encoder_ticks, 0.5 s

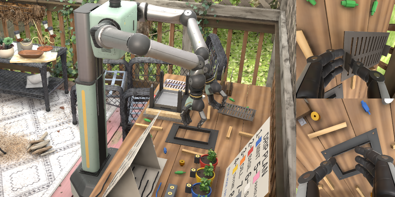R joints 107 44 -127 84 -67 15 -32, 586 -361 131, -1 0 -100, -94 33 0, 42, tips 0 -30 145, 23 29 147, 0 29 147, -23 29 146. L joints 92 3 -121 73 -47 -16 -25, 686 -21 69, 49 -7 -87, 86 -11 50, 8, tips 0 13 144, 23 -12 145, 0 -12 145, -23 -12 145. Torso joints 767. Base. Camera 801 -1949 1113, -24 85 -47, 96 28 2
3266,2548,605,2999,1289,2215,1685,42,0,-30,145,23,29,147,0,29,147,-23,29,146,3096,2078,668,2876,1508,1861,1758,8,0,13,144,23,-12,145,0,-12,145,-23,-12,145,767,0,0,2048

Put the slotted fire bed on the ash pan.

3269,2548,605,3000,1286,2216,1685,42,0,-31,145,23,29,147,0,29,147,-23,29,146,3237,2182,702,3085,1466,1925,1717,0,0,-13,128,23,1,140,0,1,140,-23,2,140,765,0,0,2048
